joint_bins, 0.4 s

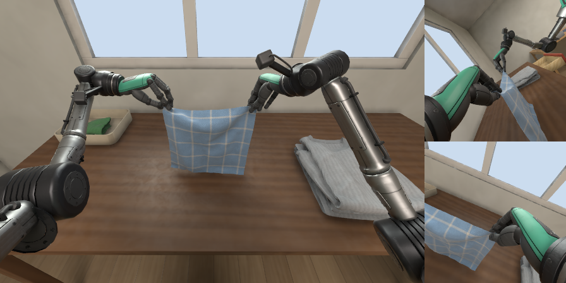R joints 54 27 -24 106 35 -81 39, 608 -119 1085, 25 34 -91, 97 -1 26, 0, tips 15 38 126, 20 51 126, 4 51 126, -12 47 121, -28 49 109. L joints 70 10 6 45 84 -105 -73, 609 131 1085, 0 -69 -72, 1 72 -69, 0, tips 13 -40 124, 22 -47 125, 4 -49 126, -13 -47 121, -28 -48 109. Torso joints 257. Base. Head 0 32. Camera 138 0 1323, 78 0 -62, 0 -100 0

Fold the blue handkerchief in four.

141 121 125 103 131 130 120 1 128 128 128 128 128 128 128 128 128 128 128 128 128 128 128 137 137 104 118 135 150 128 0 128 128 128 128 128 128 128 128 128 128 128 128 128 128 128 128 128 128 128 128 128
